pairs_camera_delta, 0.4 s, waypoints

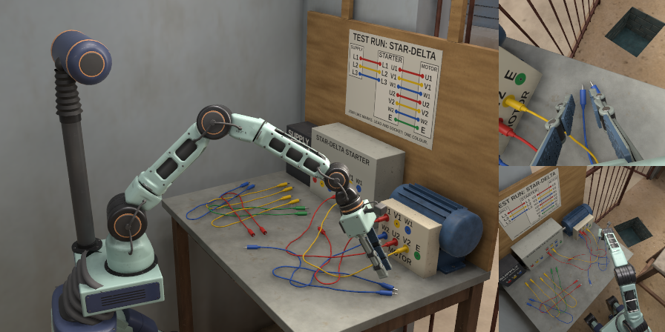R 361 273 1630, 46 87 15, -41 36 -83, 29. Base. Camera 949, -1 -92 -38

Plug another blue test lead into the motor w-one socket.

position x=-1 y=+3 z=+2 rotation rx=-0.4 ry=+0.9 rz=+0.6 | base forward=+0 left=+0 turn_left=+0.0
